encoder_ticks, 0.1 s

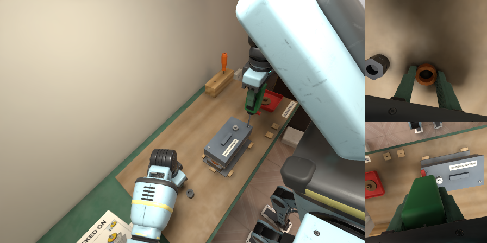R joints 138 29 -83 119 -63 96 -88, 346 -82 297, -1 0 -100, -1 100 0, 42. L joints 90 50 -77 109 73 -90 -33, 467 246 27, 1 0 -100, 100 0 1, 33. Torso joints 425. Base. Camera 209 320 706, 51 -37 -78, -74 -65 -17
3615,2377,1108,3407,1333,3138,1051,42,3074,2616,1174,3288,2879,1030,1675,33,425,0,0,2048

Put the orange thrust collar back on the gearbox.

3612,2377,1114,3408,1332,3142,1026,32,3076,2616,1175,3288,2881,1028,1674,23,425,0,0,2048
